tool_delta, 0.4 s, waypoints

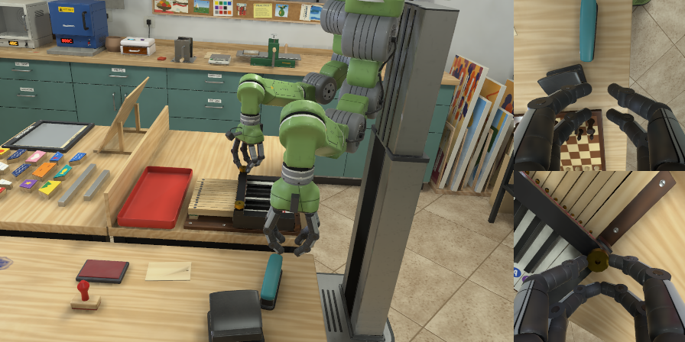R 3 591 1221, 0 100 1, -69 0 72, 20, tips 18 -19 145, 18 17 146, -18 6 141, -18 -4 140. L 95 505 692, 0 100 0, 99 0 -12, 18, tips 19 17 147, 18 -17 146, -18 -17 146, -18 17 146. Base. Camera 677, 2 45 89, 100 -6 0

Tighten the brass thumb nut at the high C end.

R508486498501501605485t501527488i500462479m500477487r500522487 L500500500t500500500i500499500m500499500r500501500 B501500500
